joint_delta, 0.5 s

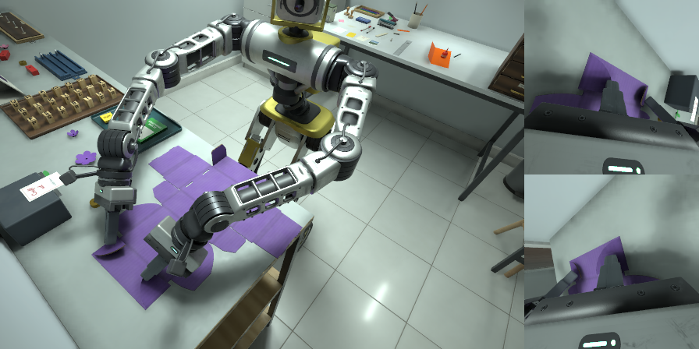R joints 85 4 -95 37 -87 40 -135, 716 -10 27, 56 38 -74, -7 -87 -50, 0. L joints 84 21 -89 48 -89 43 -140, 715 118 28, 57 -36 -74, 9 -86 49, 0. Torso joints 327. Base. Camera 820 420 618, -59 -36 -72, -59 80 9

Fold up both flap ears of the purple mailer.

R504491493494494508507500 L505494493499490505512501 B500500500
